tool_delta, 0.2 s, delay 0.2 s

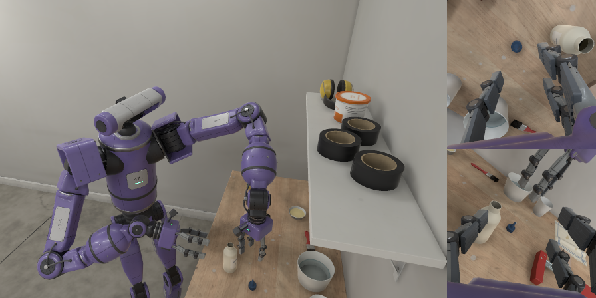R -73 855 769, 96 29 -4, 7 -34 -94, 96. L 117 865 736, 0 100 0, -69 -1 72, 58. Camera 1064, 0 50 87, 100 0 0

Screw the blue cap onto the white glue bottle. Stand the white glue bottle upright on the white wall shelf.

R457448520496514530500 L497488561501500486500
